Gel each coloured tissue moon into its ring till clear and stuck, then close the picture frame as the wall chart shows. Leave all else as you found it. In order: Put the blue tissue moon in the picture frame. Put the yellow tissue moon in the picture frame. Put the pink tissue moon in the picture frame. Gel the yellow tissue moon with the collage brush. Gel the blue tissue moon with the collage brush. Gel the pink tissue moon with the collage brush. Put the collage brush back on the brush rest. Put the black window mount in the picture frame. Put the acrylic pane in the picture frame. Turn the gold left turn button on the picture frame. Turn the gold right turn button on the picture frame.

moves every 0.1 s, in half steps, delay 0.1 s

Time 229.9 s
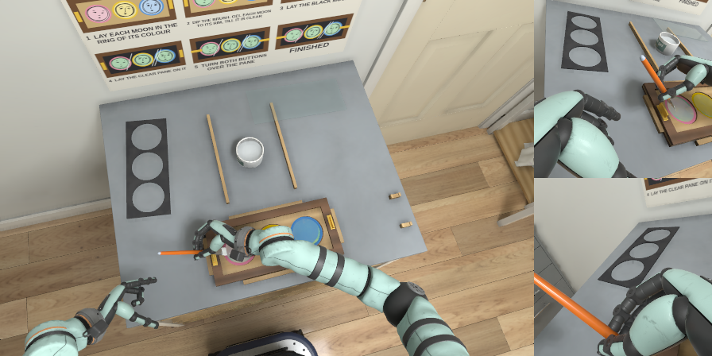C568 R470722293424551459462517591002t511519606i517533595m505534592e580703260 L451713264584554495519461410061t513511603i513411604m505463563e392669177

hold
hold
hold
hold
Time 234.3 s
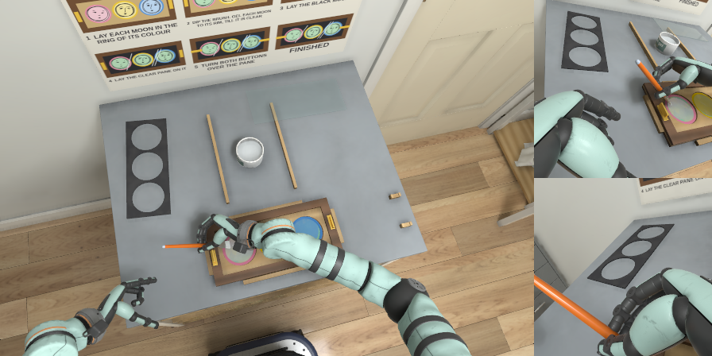C568 R471726297424551459462517591002t511519606i517533595m505534592e580702262 L451714264584554495519461410061t513511603i513411604m505463563e392669177

R494492474
R499482485
R502474495
R504480498
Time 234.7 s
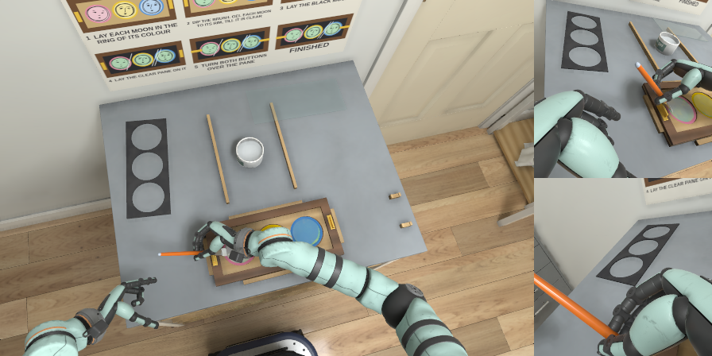C568 R470723293424551460463517591002t511519606i517533595m505534592e580704259 L451713264584554495519461410061t513511603i513411604m505463563e392669177

hold
hold
hold
hold
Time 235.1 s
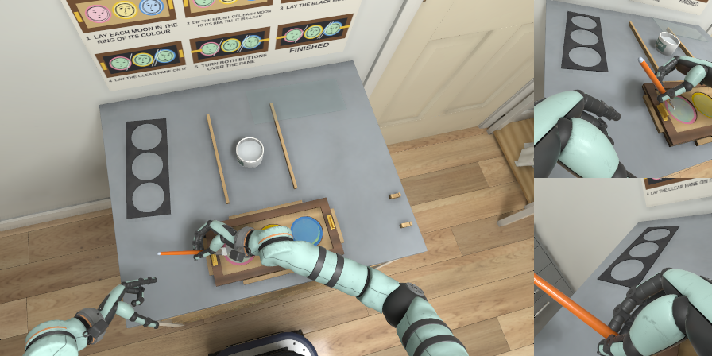C568 R470722293424551460462517591002t511519606i517533595m505534592e580704260 L451713264584554495519461410061t513511603i513411604m505463563e392669177

hold
hold
hold
hold
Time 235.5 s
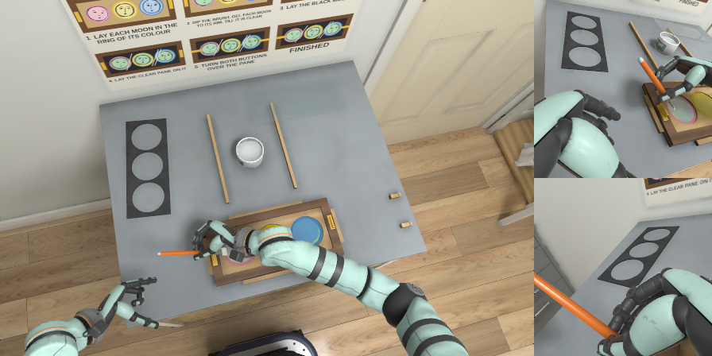C568 R470722293424551459462517591002t511519606i517533595m505534592e580704260 L451713264584554495519461410061t513511603i513411604m505463563e392669177

hold
hold
hold
hold
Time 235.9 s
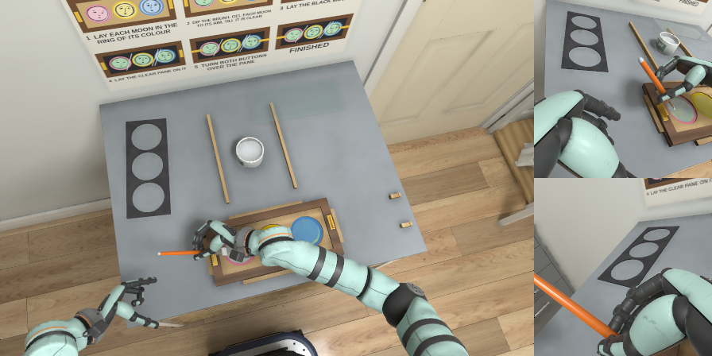C568 R470722293424551459462517591002t511519606i517533595m505534592e580704260 L451713264584554495519461410061t513511603i513411604m505463563e392669177

hold
hold
hold
hold
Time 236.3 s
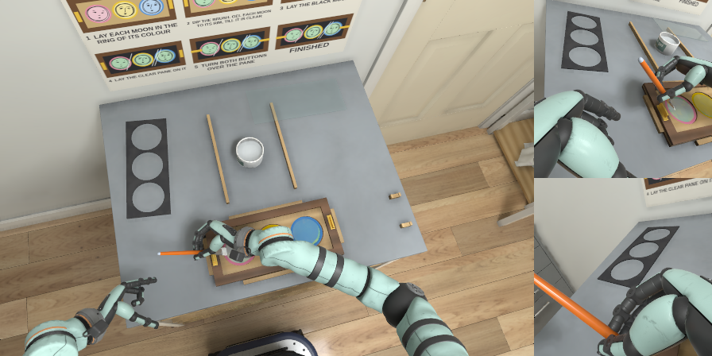C568 R470722293424551459462517591002t511519606i517533595m505534592e580704260 L451713264584554495519461410061t513511603i513411604m505463563e392669177

hold
hold
hold
hold
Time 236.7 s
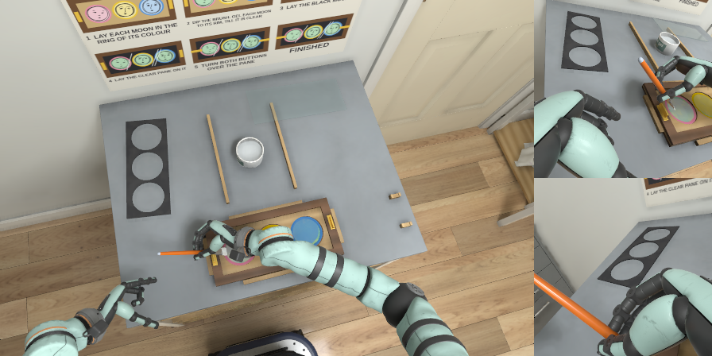C568 R470722293424551459462517591002t511519606i517533595m505534592e580704260 L451713264584554495519461410061t513511603i513411604m505463563e392669177

hold
hold
hold
hold
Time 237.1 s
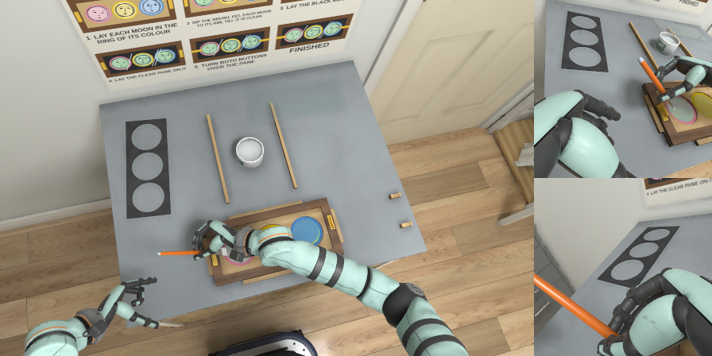C568 R470722293424551459462517591002t511519606i517533595m505534592e580704260 L451713264584554495519461410061t513511603i513411604m505463563e392669177

hold
hold
hold
hold
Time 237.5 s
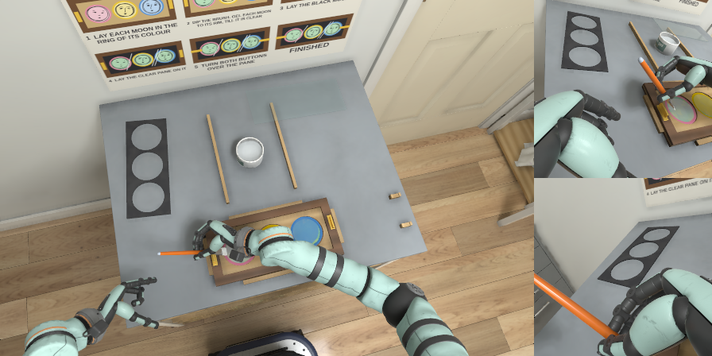C568 R470722293424551459462517591002t511519606i517533595m505534592e580704260 L451713264584554495519461410061t513511603i513411604m505463563e392669177

hold
hold
hold
R525498505
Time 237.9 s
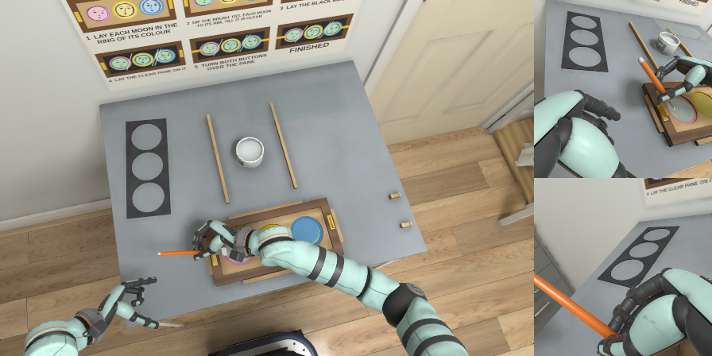C568 R470722293424551459462517591002t511519606i517533595m505534592e580704260 L451713264584554495519461410061t513511603i513411604m505463563e392669177

R548500512
R555504513
R550506511
R538508508
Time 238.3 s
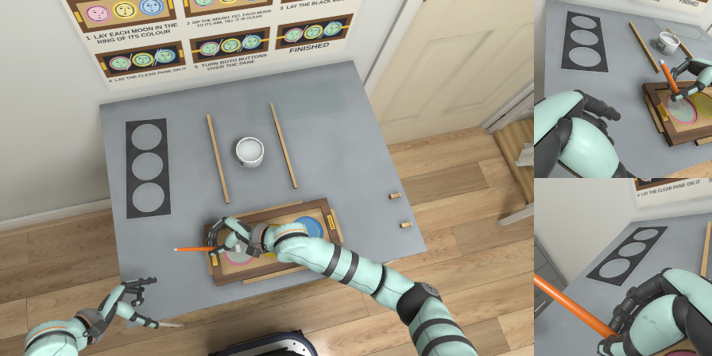C568 R479723296424551460463516591002t511519606i517533595m505534592e587703260 L451713264584554495519461410061t513511603i513411604m505463563e392669177

R527510505
R521508503
R518506500
R508502489
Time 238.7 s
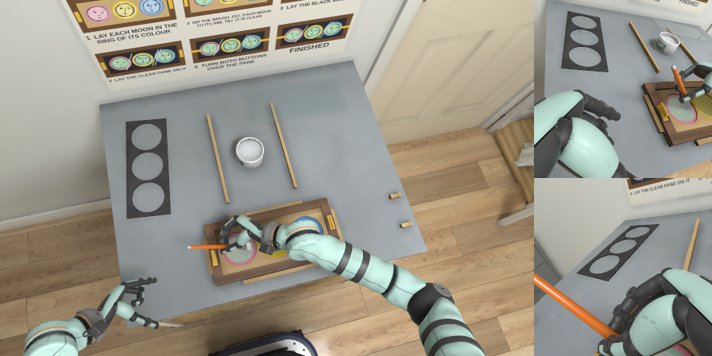C568 R485726297424551460463517591002t511519606i517533595m505534592e593702259 L451713264584554495519461410061t513511603i513411604m505463563e392669177

R500498478
R494498474
R488498475
R482496478
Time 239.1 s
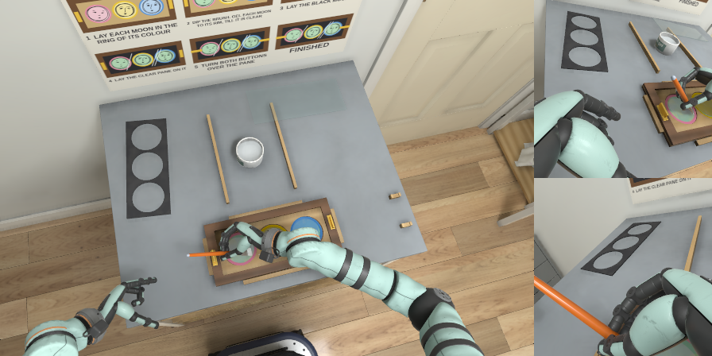C568 R483726292424551460463517591002t511519606i517533595m505534592e593705256 L451713264584554495519461410061t513511603i513411604m505463563e392669177

R479496479
R477498485
R475498490
R474496497
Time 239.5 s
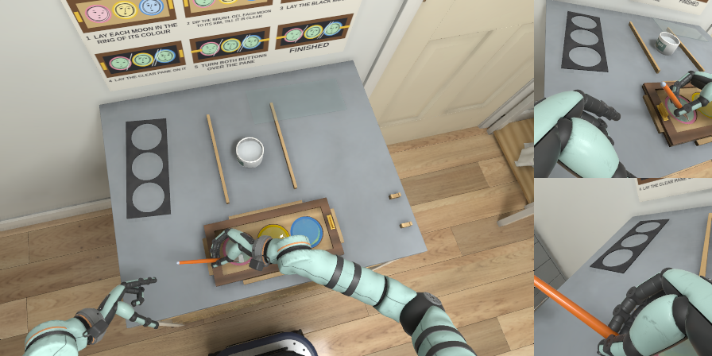C568 R478726289424551459462517591002t511519606i517533595m505534592e588706255 L451713264584554495519461410061t513511603i513411604m505463563e392669177

R474496502
R475496508
R478496513
R481496516
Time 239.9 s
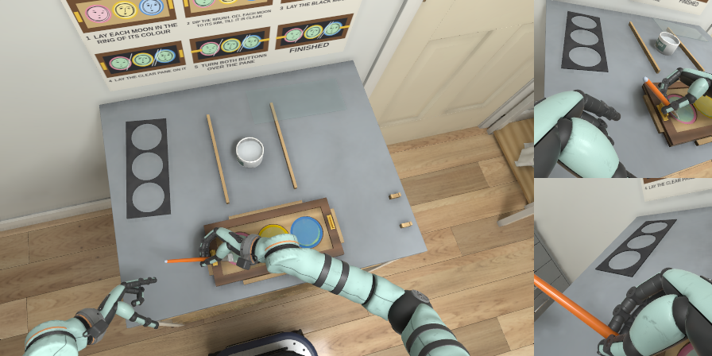C568 R472726291424551459462517591002t511519606i517533595m505534592e582706257 L451713264584554495519461410061t513511603i513411604m505463563e392669177

R486492516
R494480510
R500472504
R503480501
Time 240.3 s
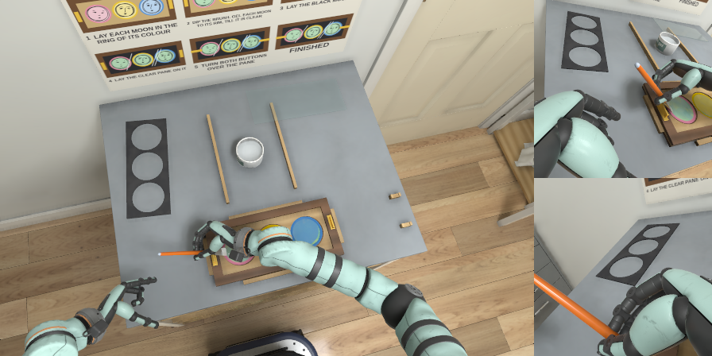C568 R469723294424551459462517591002t511519606i517533595m505534592e579704259 L451713264584554495519461410061t513511603i513411604m505463563e392669177

hold
hold
hold
hold
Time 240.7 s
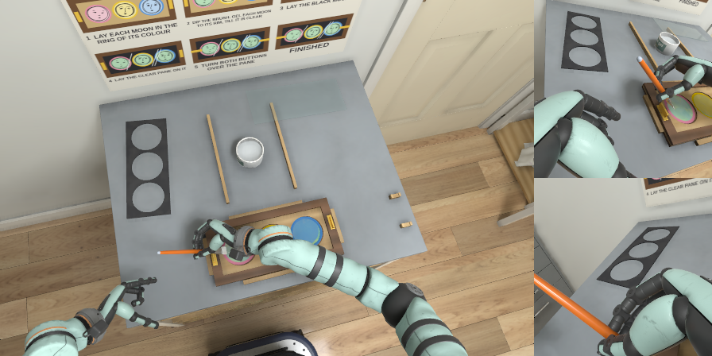C568 R469722294424551460462517591002t511519606i517533595m505534592e579704259 L451713264584554495519461410061t513511603i513411604m505463563e392669177

hold
hold
hold
hold
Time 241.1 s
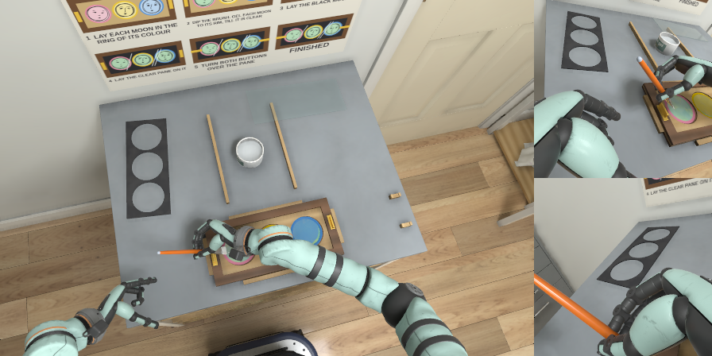C568 R469722294424551459462517591002t511519606i517533595m505534592e579704259 L451713264584554495519461410061t513511603i513411604m505463563e392669177

hold
hold
hold
hold
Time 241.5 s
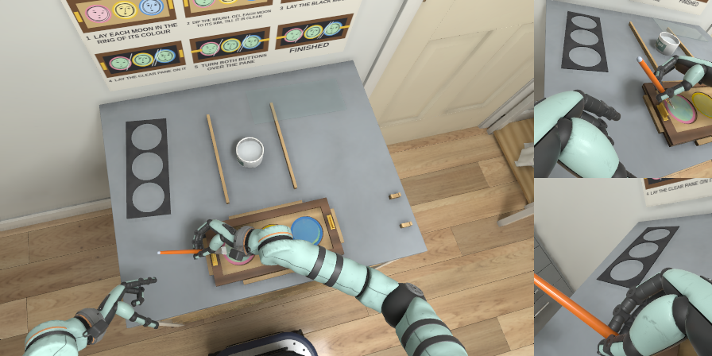C568 R469722294424551459462517591002t511519606i517533595m505534592e579704259 L451713264584554495519461410061t513511603i513411604m505463563e392669177

hold
hold
hold
hold
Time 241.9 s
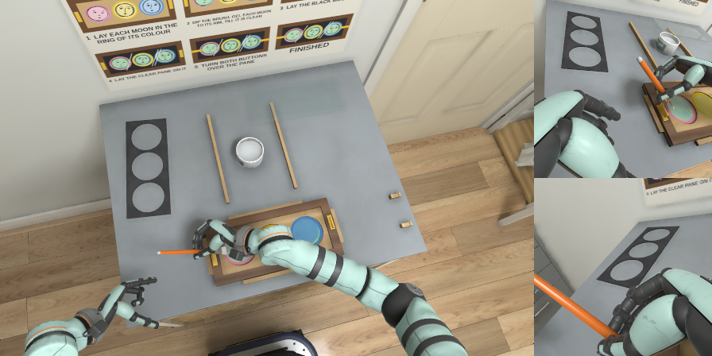C568 R469722294424551459462517591002t511519606i517533595m505534592e579704259 L451713264584554495519461410061t513511603i513411604m505463563e392669177

hold
hold
hold
hold
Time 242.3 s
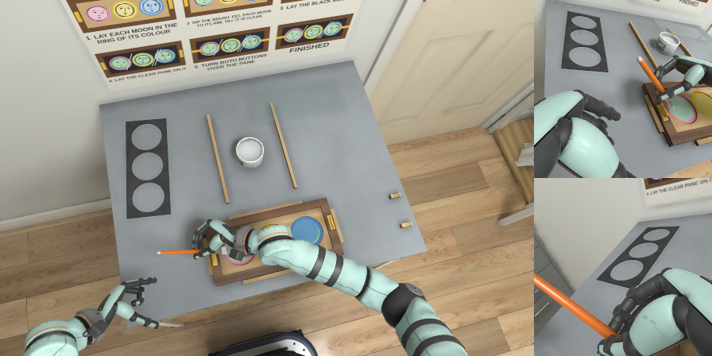C568 R469722294424551459462517591002t511519606i517533595m505534592e579704259 L451713264584554495519461410061t513511603i513411604m505463563e392669177

hold
hold
hold
hold
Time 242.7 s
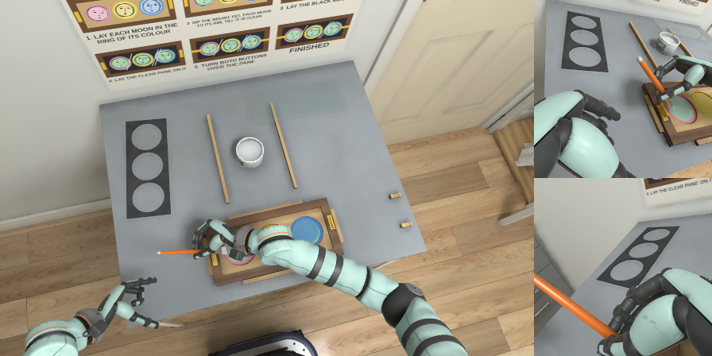C568 R469722294424551459462517591002t511519606i517533595m505534592e579704259 L451713264584554495519461410061t513511603i513411604m505463563e392669177

hold
hold
hold
hold
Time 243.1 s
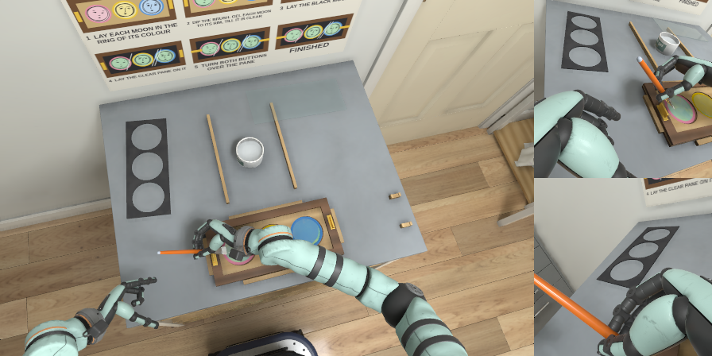C568 R469722294424551459462517591002t511519606i517533595m505534592e579704259 L451713264584554495519461410061t513511603i513411604m505463563e392669177

hold
hold
R504480507
R506464517
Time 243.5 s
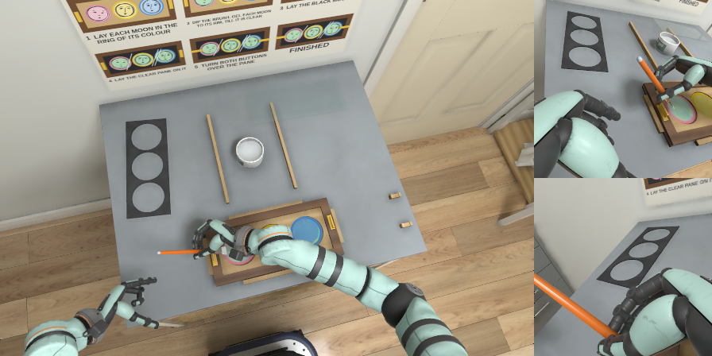C568 R470721295424551459463517591002t511519606i517533595m505534592e579703260 L451713264584554495519461410061t513511603i513411604m505463563e392669177

R511450530502502499500
R516446546504504500500
R520458568510508502500
R527476585513514503500
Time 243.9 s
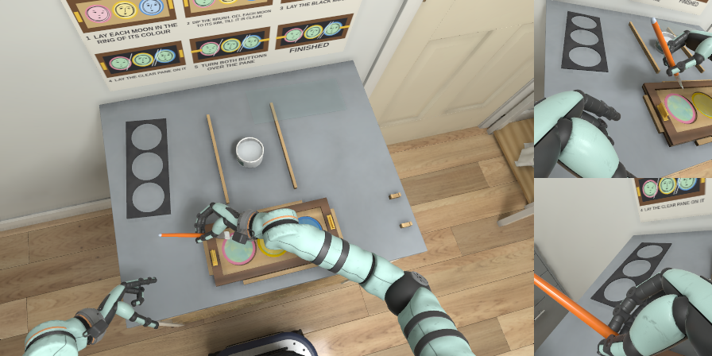C568 R472711306423552464466513593002t511519606i517533595m505534592e580698266 L451713264584554495519461410061t513511603i513411604m505463563e392669177

R529488590514516502500
R528490593518516500500
R528492593518516500500
R528492591516518501500
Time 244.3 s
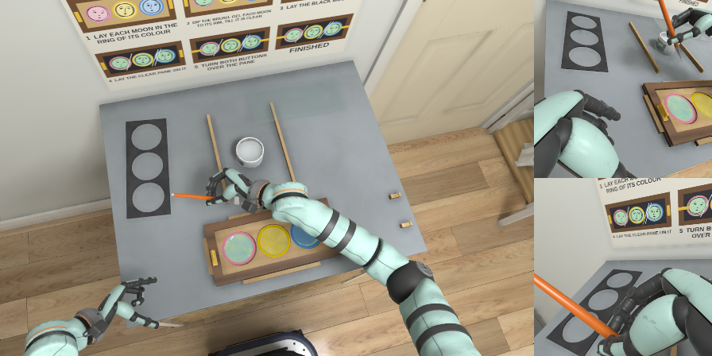C568 R478710327419555480477502597002t511519606i517533595m505534592e580693271 L451713264584554495519461410061t513511603i513411604m505463563e392669177

R528492591517518503500
R528494591519518502500
R528494589518518500500
R526496583516516501500
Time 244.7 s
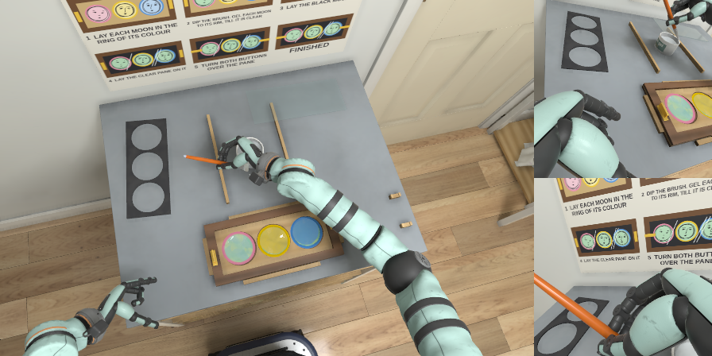C568 R483709346417556495488490599002t511519606i517533595m505534592e577689274 L451713264584554495519461410061t513511603i513411604m505463563e392669177

R519510564512512501500
R513526540509510500500
R507538519
R504544504
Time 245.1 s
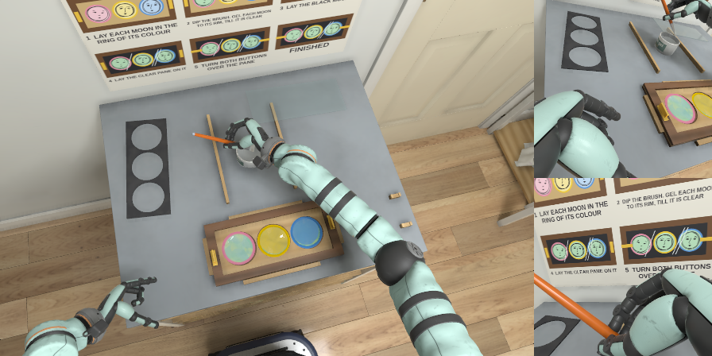C568 R486714359417555506495483598002t511519606i517533595m505534592e571683278 L451714264584554495519461410061t513511603i513411604m505463563e392669177

R504538500
R504530498
R503516496e486502498
hold
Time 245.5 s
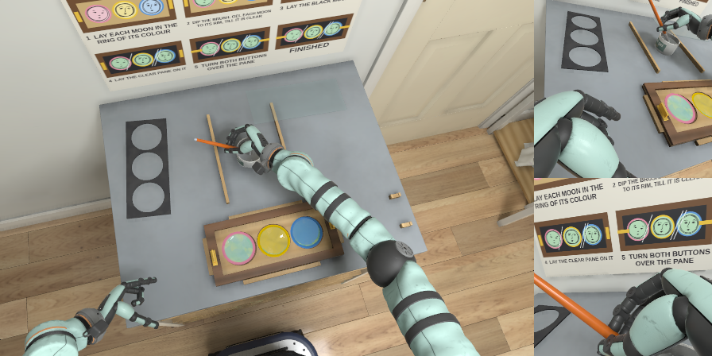C568 R487722359417555506496482598002t511519606i517533595m505534592e568683277 L451714264584554495519461410061t513511603i513411604m505463563e392669177

hold
hold
hold
hold
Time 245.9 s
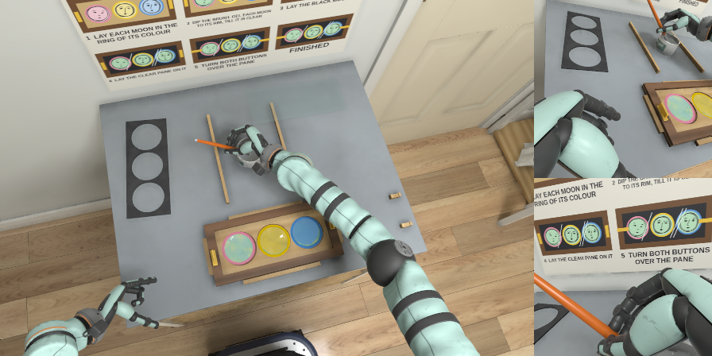C568 R487722359417555506496482598002t511519606i517533595m505534592e568683277 L451713264584554495519461410061t513511603i513411604m505463563e391669177

hold
hold
hold
hold
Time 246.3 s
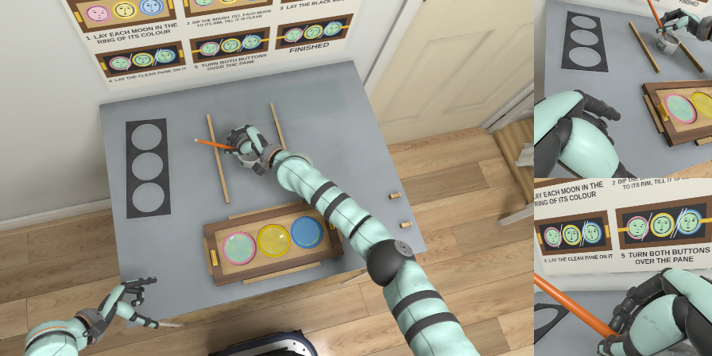C568 R487722359417556506496482598002t511519606i517533595m505534592e568683277 L451713264584554495519461410061t513511603i513411604m505463563e391669177

hold
hold
hold
hold
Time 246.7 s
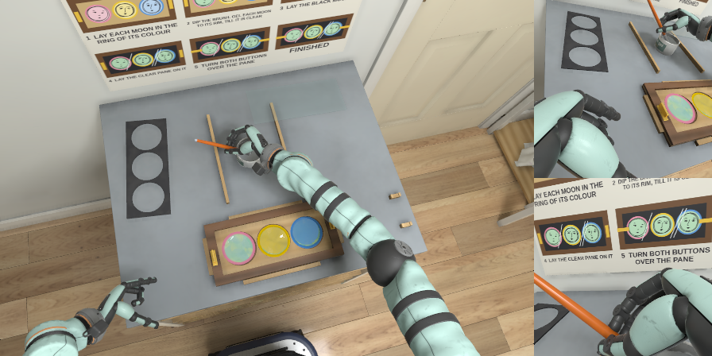C568 R487722359417556506496482598002t511519606i517533595m505534592e568683277 L451713264584554495519461410061t513511603i513411604m505463563e391669177

hold
hold
hold
hold
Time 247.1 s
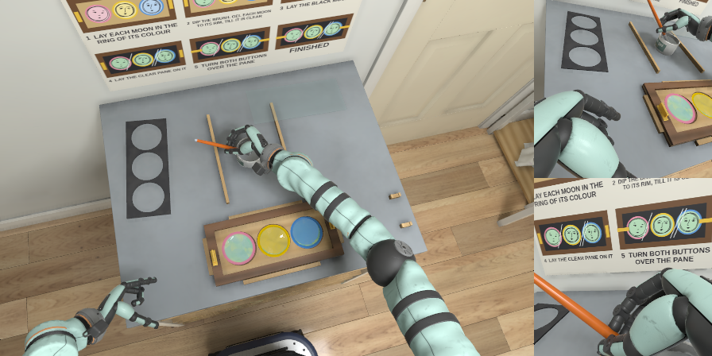C568 R487722359417556506496482598002t511519606i517533595m505534592e568683277 L451713264584554495519461410061t513511603i513411604m505463563e391669177

hold
hold
hold
hold
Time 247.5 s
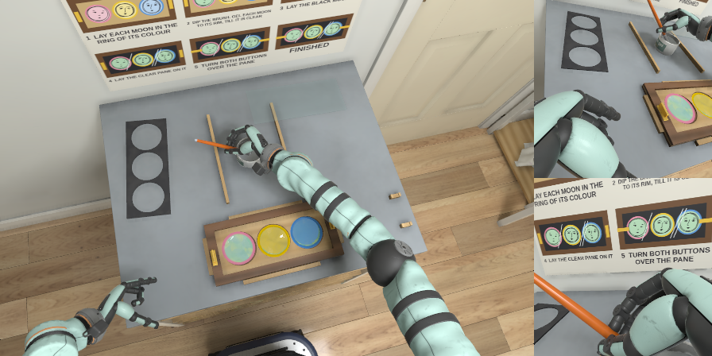C568 R487722359417556506496482598002t511519606i517533595m505534592e568683277 L451713264584554495519461410061t513511603i513411604m505463563e391669177

hold
hold
hold
hold
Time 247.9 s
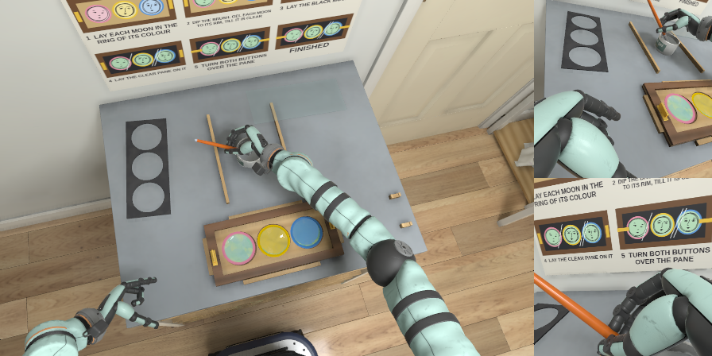C568 R487722359417556506496482598002t511519606i517533595m505534592e568683277 L451713264584554495519461410061t513511603i513411604m505463563e391669177

hold
hold
hold
hold
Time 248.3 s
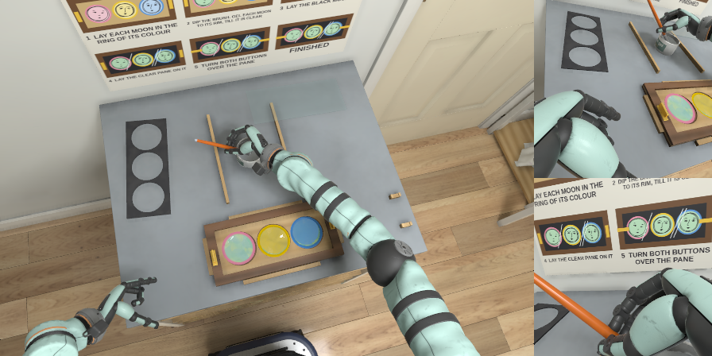C568 R487722359417556506496482598002t511519606i517533595m505534592e568683277 L451713264584554495519461410061t513511603i513411604m505463563e391669177

R503476496e513492507
R502458495
R501446493
R503442492496498500500
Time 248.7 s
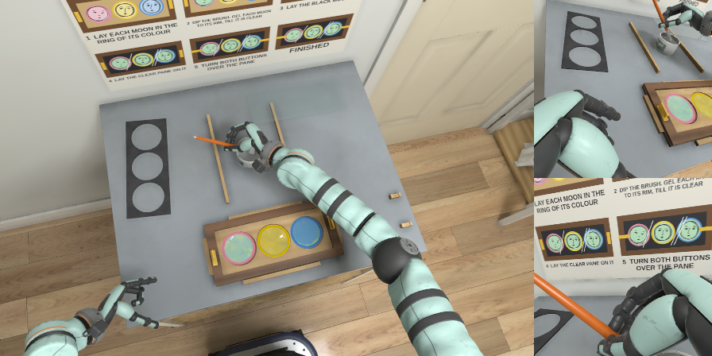C568 R487715359417556506496482598002t511519606i517533595m505534592e571683278 L451713264584554495519461410061t513511603i513411604m505463563e391669177

R500456478488488499500
R493476463482480500500
R492490457478476500500
R491494455475476499500
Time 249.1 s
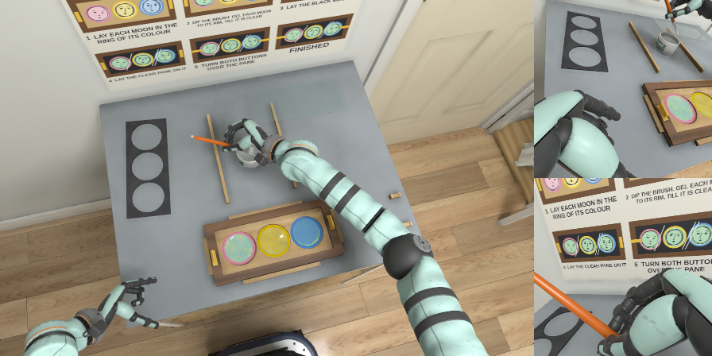C568 R485709353418556489484495599002t511519606i517533595m505534592e575680280 L451713264584554495519461410061t513511603i513411604m505463563e392669177

R490496453475476499500
R491498451477474498500
R491502437479476499500
R489506425482482500500
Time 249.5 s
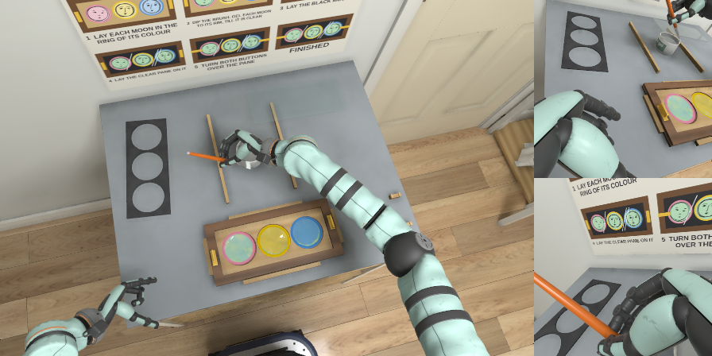C568 R483709343422554468469510594002t511519606i517533595m505534592e575679281 L451713264584554495519461410061t513511603i513411604m505463563e391669177

R491512415489490501500e536514491
R492516408e546516488
R493516405e541520484
R492518403e532528480
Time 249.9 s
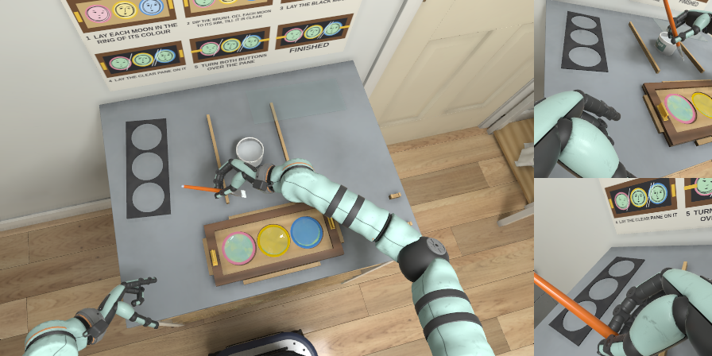C568 R481713324424552461464516592002t511519606i517533595m505534592e583682279 L451713264584554495519461410061t513511603i513411604m505463563e392669177

R492518403e525536474
R491518406e517542467
R491518415e509544464
R494520429
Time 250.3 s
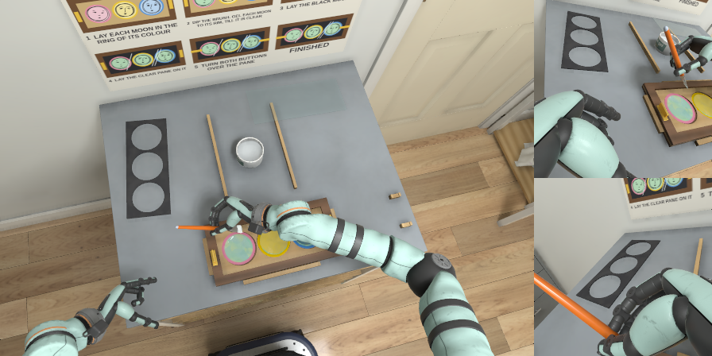C568 R478718301424551460463516592002t511519606i517533595m505534592e590693270 L451713264584554495519461410061t513511603i513411604m505463563e392669177

R497524454
R500524478
R503516492
hold
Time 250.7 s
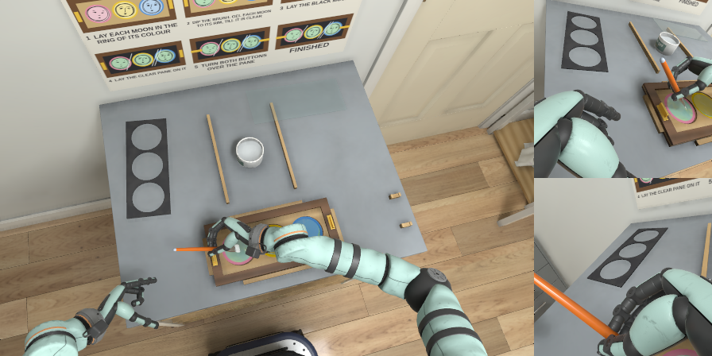C568 R478723295424551460463516591002t511519606i517533595m505534592e590697266 L451713264584554495519461410061t513511603i513411604m505463563e391669177

hold
R502496499
hold
R502496499
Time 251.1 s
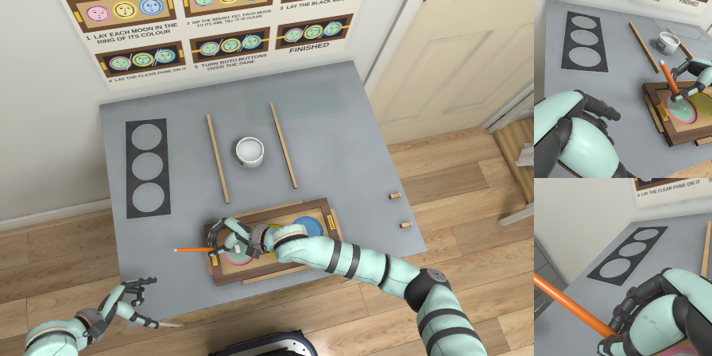C568 R478723295424551460463516591002t511519606i517533595m505534592e590697266 L451713264584554495519461410061t513511603i513411604m505463563e391669177

hold
hold
hold
hold
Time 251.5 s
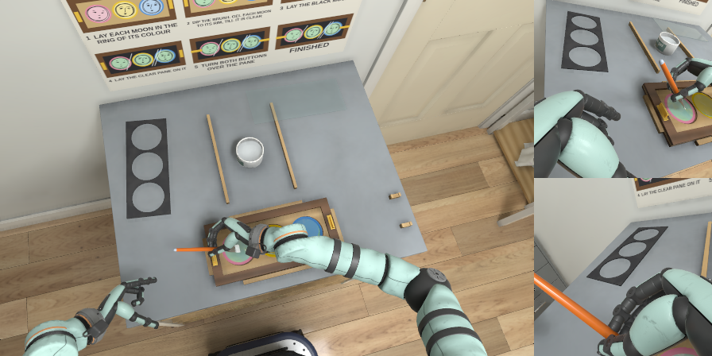C568 R478723295424551460463516591002t511519606i517533595m505534592e590697266 L451713264584554495519461410061t513511603i513411604m505463563e391669177

hold
hold
hold
hold
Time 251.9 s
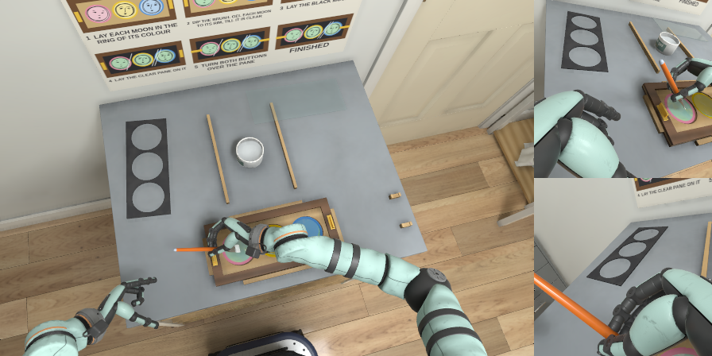C568 R478723295424551460463516591002t511519606i517533595m505534592e590697266 L451713264584554495519461410061t513511603i513411604m505463563e391669177

hold
hold
hold
hold
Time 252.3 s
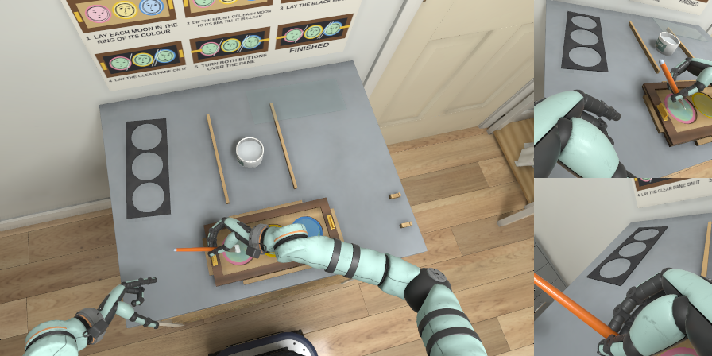C568 R478723295424551460463516591002t511519606i517533595m505534592e590697266 L451713264584554495519461410061t513511603i513411604m505463563e391669177

hold
hold
hold
hold
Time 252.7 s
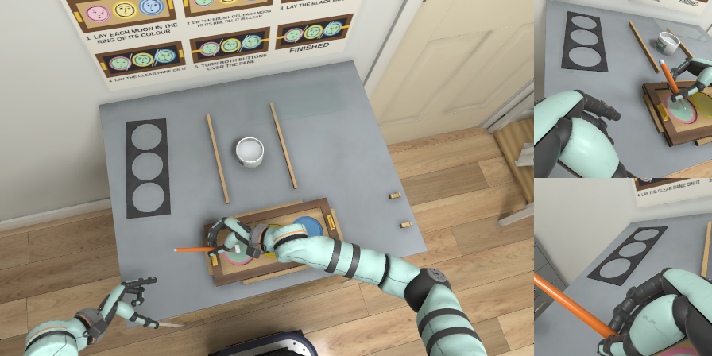C568 R478723295424551460463516591002t511519606i517533595m505534592e590697266 L451713264584554495519461410061t513511603i513411604m505463563e391669177

hold
hold
hold
R502502499
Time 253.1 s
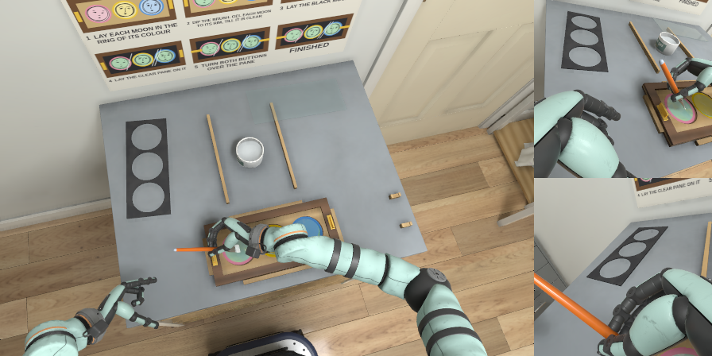C568 R478723295424551460463516591002t511519606i517533595m505534592e590697266 L451713264584554495519461410061t513511603i513411604m505463563e391669177

R502508499
R502508499
R504508498
R505504497
